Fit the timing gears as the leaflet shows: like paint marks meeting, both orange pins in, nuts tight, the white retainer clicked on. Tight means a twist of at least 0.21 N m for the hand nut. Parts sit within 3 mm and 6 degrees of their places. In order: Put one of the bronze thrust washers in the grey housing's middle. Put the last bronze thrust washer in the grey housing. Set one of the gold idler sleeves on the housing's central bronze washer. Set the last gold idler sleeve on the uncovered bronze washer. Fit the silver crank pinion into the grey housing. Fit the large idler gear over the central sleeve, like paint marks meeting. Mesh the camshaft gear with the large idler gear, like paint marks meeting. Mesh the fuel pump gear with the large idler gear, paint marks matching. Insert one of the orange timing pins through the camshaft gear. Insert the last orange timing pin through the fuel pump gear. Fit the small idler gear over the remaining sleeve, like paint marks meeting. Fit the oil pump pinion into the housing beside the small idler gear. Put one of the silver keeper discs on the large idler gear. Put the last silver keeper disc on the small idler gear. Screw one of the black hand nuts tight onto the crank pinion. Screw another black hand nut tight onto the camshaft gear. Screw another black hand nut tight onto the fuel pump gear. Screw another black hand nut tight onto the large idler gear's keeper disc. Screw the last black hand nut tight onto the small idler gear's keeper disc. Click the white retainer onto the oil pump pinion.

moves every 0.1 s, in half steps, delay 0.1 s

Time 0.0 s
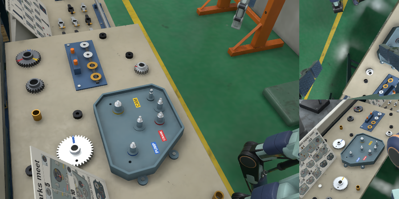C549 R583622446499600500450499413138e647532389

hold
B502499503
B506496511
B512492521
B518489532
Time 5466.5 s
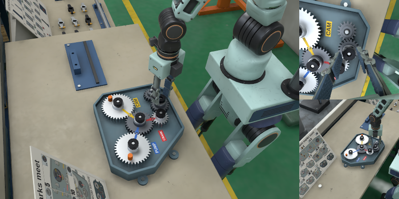C549 R524679410500600500572500570040e570534417

hold
hold
hold
hold
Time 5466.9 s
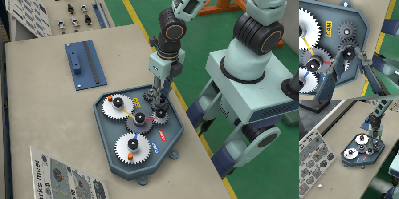C549 R524679410500600500572500570031e570534417

hold
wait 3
R500500500500500500514
R500500500500500500509
hold
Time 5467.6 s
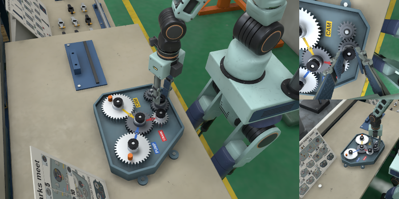C549 R524679410500600500572500570037e570534417

hold
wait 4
R500500500500500500478
hold
hold
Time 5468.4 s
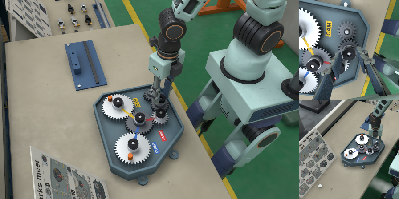C549 R524679410500600500572500570036e570534417

hold
hold
hold
hold
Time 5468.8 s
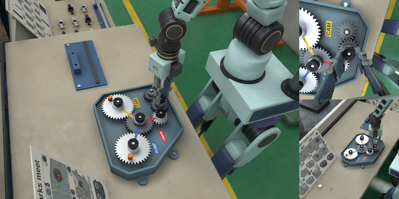C549 R524679410500600500572500570031e570534417

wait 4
R500500500500500500515
R500500500500500500509
hold
hold
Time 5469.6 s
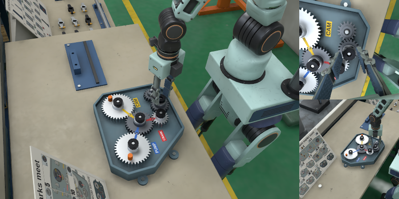C549 R524679410500600500572500570040e570534417

hold
hold
hold
hold
R500500500500500500478
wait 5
